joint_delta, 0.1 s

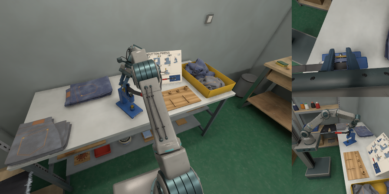R joints -2 52 -13 55 -141 -96 -128, 668 72 242, -26 52 -82, 89 45 0, 25. Torso joints 529. Base. Head -18 43. Camera 2 125 745, 69 -22 -69, -31 -95 0

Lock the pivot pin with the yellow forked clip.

R500500500499499500500487 B500500500
